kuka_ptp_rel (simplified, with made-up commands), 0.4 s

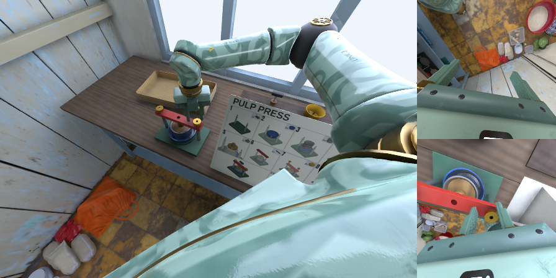R joints 98 37 -96 104 -124 100 58, 484 -151 154, -1 0 -100, -37 -93 1, 40. L joints 105 3 70 104 28 137 18, 326 553 330, 0 0 -100, 0 100 0, 110. Torso joints 275. Base. Head -28 58. Camera 153 -33 555, 47 -25 -85, -47 -88 0

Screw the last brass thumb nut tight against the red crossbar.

R: PTP_REL {A1 -0.41, A2 0.40, A3 0.20, A4 4.41, A5 -1.07, A6 0.46, A7 3.85}
L: PTP_REL {A1 0.01, A2 0.19, A3 0.07, A4 -0.10, A5 0.07, A6 -0.02, A7 -0.06}
